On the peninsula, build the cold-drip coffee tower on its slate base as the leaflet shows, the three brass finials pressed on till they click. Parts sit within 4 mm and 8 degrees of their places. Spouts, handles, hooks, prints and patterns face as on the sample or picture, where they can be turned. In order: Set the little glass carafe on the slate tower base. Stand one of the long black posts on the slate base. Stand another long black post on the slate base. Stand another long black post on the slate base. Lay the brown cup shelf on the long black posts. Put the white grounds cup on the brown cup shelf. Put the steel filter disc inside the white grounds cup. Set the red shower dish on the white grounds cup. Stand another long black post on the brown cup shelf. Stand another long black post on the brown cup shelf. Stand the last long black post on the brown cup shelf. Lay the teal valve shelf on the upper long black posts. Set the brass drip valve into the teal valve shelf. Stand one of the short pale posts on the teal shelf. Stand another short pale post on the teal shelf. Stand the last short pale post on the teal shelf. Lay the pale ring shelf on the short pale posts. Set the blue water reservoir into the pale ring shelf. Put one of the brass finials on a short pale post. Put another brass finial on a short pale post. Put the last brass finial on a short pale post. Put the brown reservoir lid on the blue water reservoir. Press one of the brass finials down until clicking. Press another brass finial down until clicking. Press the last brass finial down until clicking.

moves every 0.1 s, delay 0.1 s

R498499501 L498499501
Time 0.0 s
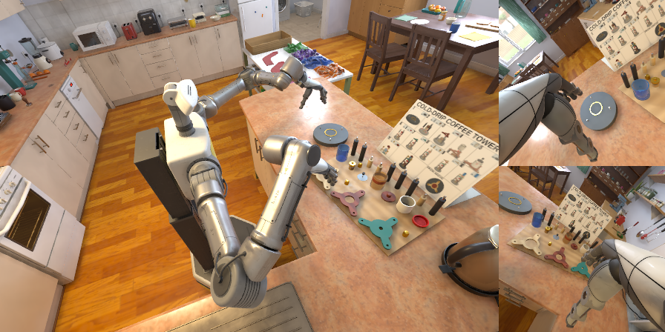C545 R533654369500600500596500529104t509490633i525612635m507613635r489613631e475642291 L562664503500600500404500471104t509510633i525388635m506387635r489387631e483646559

R498497501 L498497501
R498493500e500492500 L499493501e501494499
R499486500e500486500 L499487501e501488499
R498480501e500479501 L498480500e501482499
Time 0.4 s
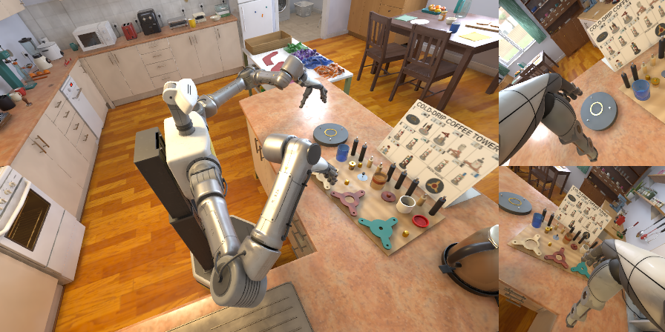C545 R533652368500600500596500529104t509490633i525612635m507613635r489613631e475641291 L563662503500600500404500471104t509510633i525388635m506387635r489387631e483645559

R498476501e500476501 L498476500e501480498
R498475501e500475501 L498475501e501479498
R498478501e500477501 L498478501e501481499
R498481501e500479500 L498480501e501482499
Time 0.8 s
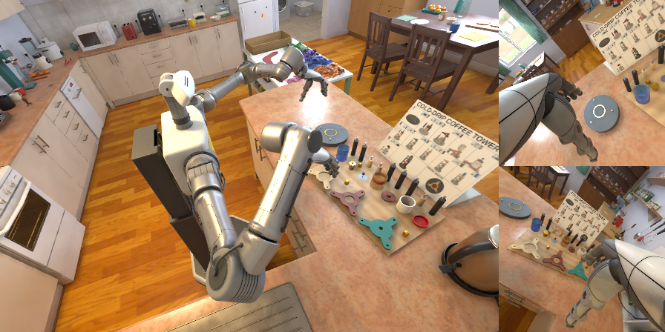C545 R533643369500600500596500529104t509490633i525612635m507613635r489613631e475632291 L562653503500600500404500471104t509510633i525388635m506387635r489387631e483637559

R499478501e500477500 L499478501e501480499
R498479500e500478500 L499479501e501480499
R498477500e500477500 L498478501e501479499
R498477501e500476500 L498477500e501478499
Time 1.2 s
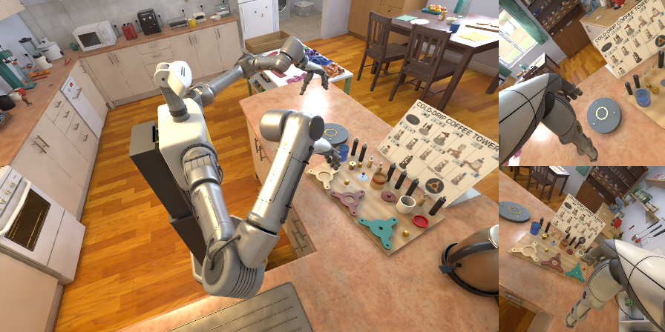C545 R533634368500600500596500529104t509490633i525612635m507613635r489613631e475623291 L563644503500600500404500471104t509510633i525388635m506387635r489387631e483628559

R498476501e500474501 L498476500e501478499
R498477501e500476500 L498478501e501479499
R498476501e500475500 L498477501e501478499
R498476501e500475500 L499476501e501478499
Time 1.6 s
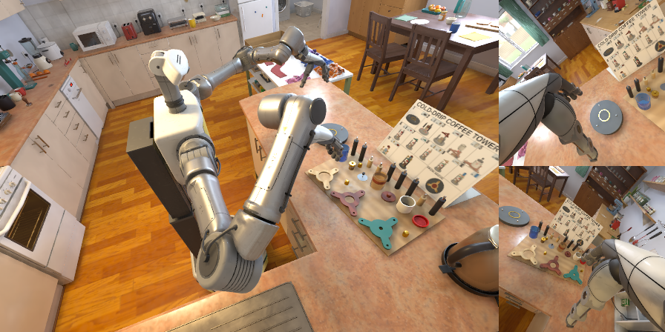C545 R533624369500600500596500529104t509490633i525612635m507613635r489613631e475613291 L562634503500600500404500471104t509510633i525388635m506387635r489387631e483618559

R498476501e500475500 L499476501e501477499
R498479501e500477500 L498479501e500479500
R498483501e499480500 L498482501e501481501
R498488500e499485500 L498488501e501488500
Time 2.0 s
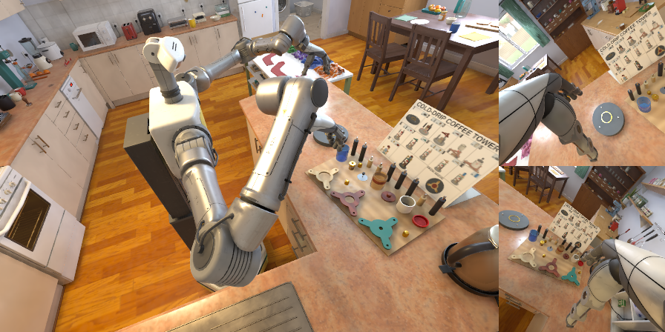C545 R533615369500600500596500529104t509490633i525612635m507613635r489613631e475604291 L563625503500600500404500471104t509510633i525388635m506387635r489387631e483609559

hold
hold
R499498501
hold
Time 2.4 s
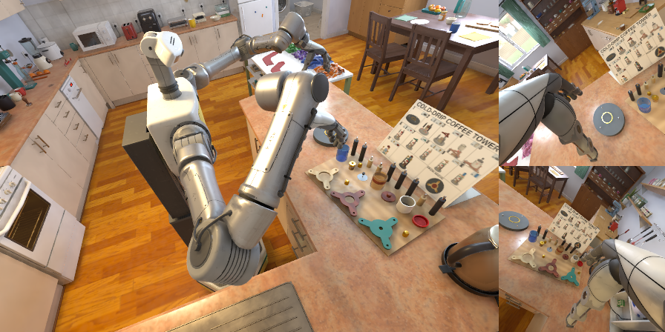C545 R533614368500600500596500529104t509490633i525612635m507613635r489613631e475601291 L563623503500600500404500471104t509510633i525388635m506387635r489387631e483605559

hold
hold
B501498494
B504495484
B507491472
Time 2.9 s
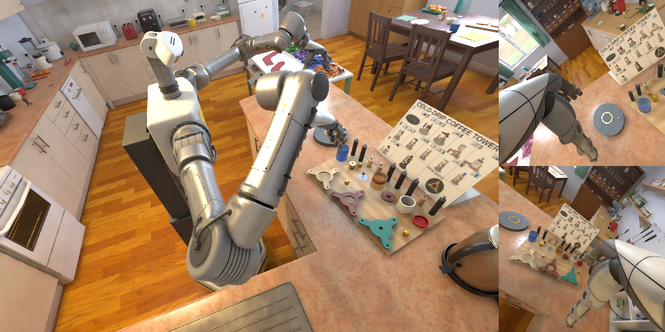C545 R533613368500600500596500528104t509490633i525612635m507613635r489613631e474601290 L563623503500600500404500472104t509510633i525388635m506387635r489387631e484605559

B509487461
B511484450
B513481441
B515478433
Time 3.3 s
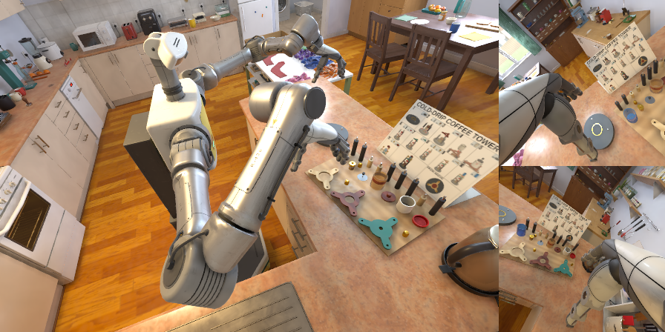C545 R530613351500600500598500518104t509490633i525612635m507613635r489613631e463600280 L575623482500600500402500482104t509510633i525388635m506387635r489387631e502605546

B516476427
B516475423
B516474420
B517474420
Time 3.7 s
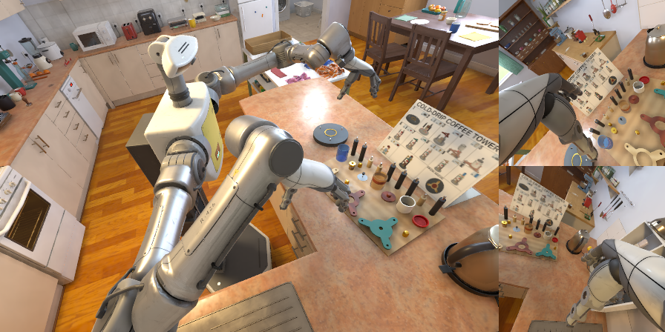C545 R520613319500600500600500497104t509490633i525612635m507613635r489613631e439601264 L590623437500600500400500503104t509510633i525388635m506387635r489387631e533605516

B517474421
B516475424
B515477429
B514479435
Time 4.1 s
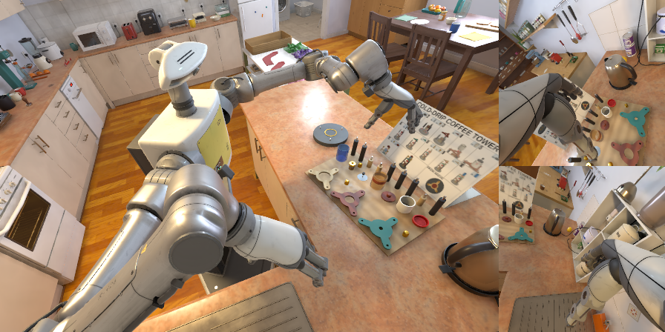C545 R500613287500600500596500474104t509490633i525612635m507613635r489613631e409601252 L596623386500600500404500526104t509510633i525388635m506387635r489387631e558605476

B512482444
B510485453
B508489464
B506492475
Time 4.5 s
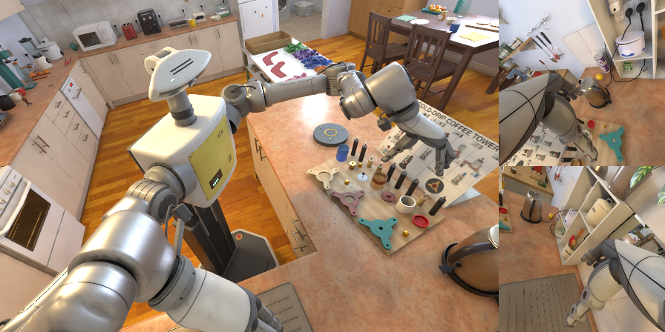C545 R481613267500600500591500458104t509490633i525612635m507613635r489613631e386600249 L592623348500600501409500543104t509510633i525388635m506387635r489387631e571605443

B503496487
hold
hold
hold
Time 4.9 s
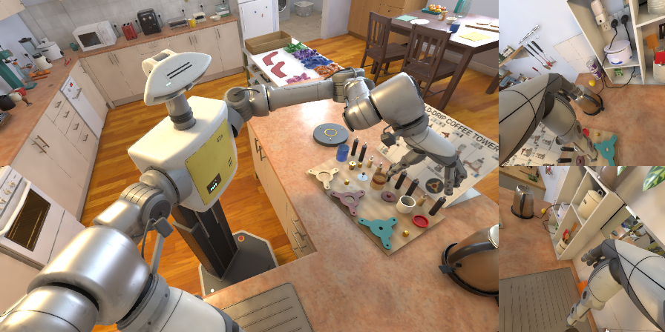C545 R475613262500600500588500453104t509490633i525612635m507613635r489613631e379600248 L590623337500600501412500547104t509510633i525388635m506387635r489387631e573605434

hold
hold
R501497505501499499500
R505494513501497497500
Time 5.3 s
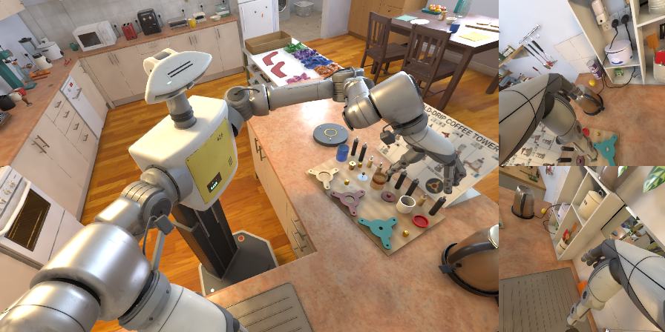C545 R475613263500600500588500453104t509490633i525612635m507613635r489613631e379601248 L590623338500600500412500547104t509510633i525388635m506387635r489387631e573605434

R508495520502495495500
R510498524504492492500 L500499504
R511503527505490489500
R513506529506488488500
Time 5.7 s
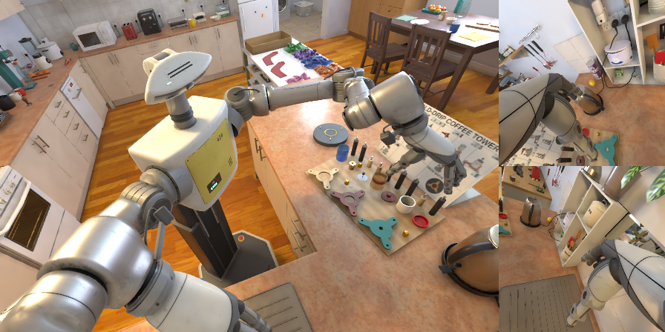C545 R479612269507600504592495460104t509490633i525612635m507613635r489613631e380600248 L590623338500600500412500547104t509510633i525388635m506387635r489387631e573605434

R514509530507488487500
R514511531507487487500
R514512532507487487500e503529497
R515513533507487487500
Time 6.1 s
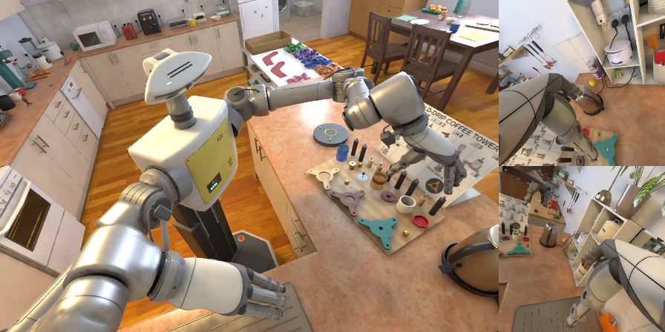C545 R485616281523596515595482475104t509490633i525612635m507613635r489613631e381611246 L590623338500600500412500547104t509510633i525388635m506387635r489387631e573605434

R515514533508487487500
R515515532507487486500
R515517531507487486500
R515517530507488487500
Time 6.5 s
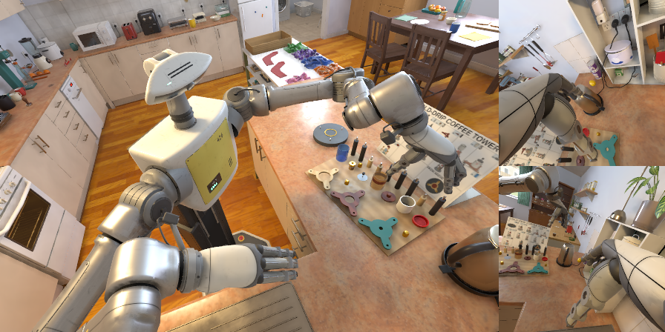C545 R493621295536589529593466491104t509490633i525612635m507613635r489613631e383624245 L590623338500600500412500547104t509510633i525388635m506387635r489387631e573605434

R513516528506489489500
R511515526505491490500
R509513520504494493500
R506510514502496496500
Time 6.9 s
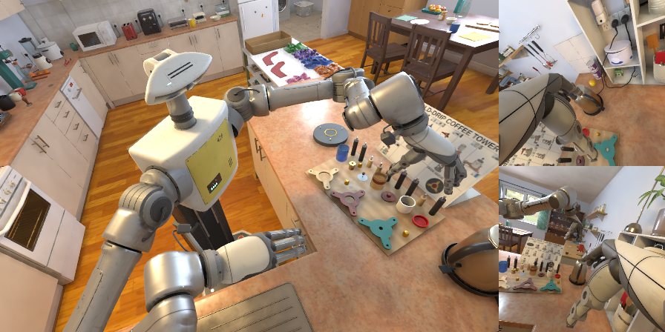C545 R499628307544579543587451502104t509490633i525612635m507613635r489613631e390642246 L591623338500600500412500547104t509510633i525388635m506387635r489387631e573605434

R503505508
R500501504
hold
hold
